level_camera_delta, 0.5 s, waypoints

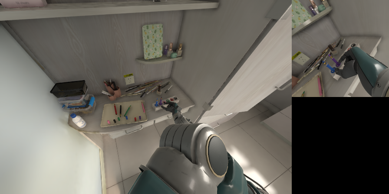R 134 570 442, -70 42 57, 64 2 77, 12, tips 15 28 125, 15 66 125, 7 43 73, -10 39 65, -22 40 58. Base. Head -53 47. Camera 657, 0 74 68, 100 0 0

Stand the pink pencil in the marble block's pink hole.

R440505465454506446496t500502500i500498500m500500500r500501501l501499501 B500500500
